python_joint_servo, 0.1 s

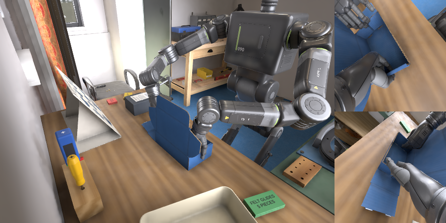R joints 59 30 -70 75 87 -69 -53, 486 -110 51, -2 -14 -99, 1 99 -14, 0, tips 64 95 80, 23 80 105, 4 84 112, -13 78 106, -31 68 91. L joints 52 26 -59 76 64 -82 -44, 486 149 34, -4 39 -92, -11 91 39, 0, tips 16 -35 121, 18 -55 121, 6 -44 63, -9 -42 57, -22 -41 52. Torso joints 370. Base. Camera 896 515 553, -49 -70 -51, -82 58 0
right.servo_j([1.032, 0.525, -1.219, 1.311, 1.519, -1.197, -0.931])
right.gripper.move(0.000)
right.move_thumb(0.064, 0.095, 0.080)
right.move_index(0.023, 0.080, 0.105)
right.move_middle(0.004, 0.084, 0.112)
right.move_ring(-0.013, 0.078, 0.106)
right.move_little(-0.031, 0.068, 0.091)
left.servo_j([0.912, 0.457, -1.030, 1.331, 1.120, -1.427, -0.766])
left.gripper.move(0.000)
left.move_thumb(0.016, -0.035, 0.121)
left.move_index(0.018, -0.055, 0.121)
left.move_middle(0.006, -0.044, 0.063)
left.move_ring(-0.009, -0.042, 0.057)
left.move_little(-0.022, -0.041, 0.052)
torso.move(0.370)
base.move(0.000, 0.000, 0.000)

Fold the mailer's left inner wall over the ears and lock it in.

right.servo_j([1.033, 0.509, -1.241, 1.284, 1.500, -1.210, -0.922])
right.move_thumb(0.064, 0.096, 0.079)
right.move_index(0.024, 0.080, 0.105)
right.move_ring(-0.014, 0.079, 0.107)
left.servo_j([0.907, 0.479, -1.032, 1.334, 1.167, -1.386, -0.788])
left.move_thumb(0.021, -0.071, 0.102)
left.move_index(0.022, -0.028, 0.106)
left.move_ring(-0.010, -0.043, 0.056)
left.move_little(-0.021, -0.042, 0.051)
